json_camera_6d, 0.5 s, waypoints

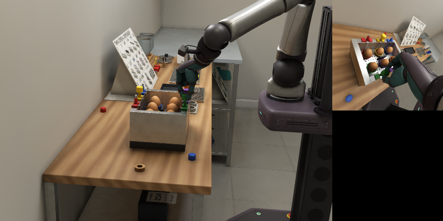R 63 -52 1419, -4 94 33, -57 -29 77, 10, tips 15 29 124, 16 63 126, 7 45 63, -10 43 56, -22 41 51. Base. Camera 593, 3 -94 -33
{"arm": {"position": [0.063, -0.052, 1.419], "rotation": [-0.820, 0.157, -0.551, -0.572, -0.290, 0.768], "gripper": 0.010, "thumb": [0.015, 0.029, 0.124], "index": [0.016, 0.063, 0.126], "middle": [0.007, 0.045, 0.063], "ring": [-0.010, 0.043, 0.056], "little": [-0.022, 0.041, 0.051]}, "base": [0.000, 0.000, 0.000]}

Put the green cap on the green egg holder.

{"arm": {"position": [0.063, -0.050, 1.420], "rotation": [-0.824, 0.157, -0.544, -0.565, -0.286, 0.774], "gripper": 0.014, "thumb": [0.015, 0.026, 0.124], "index": [0.015, 0.067, 0.126], "middle": [0.007, 0.045, 0.063], "ring": [-0.010, 0.042, 0.056], "little": [-0.021, 0.041, 0.051]}, "base": [0.000, 0.000, 0.000]}
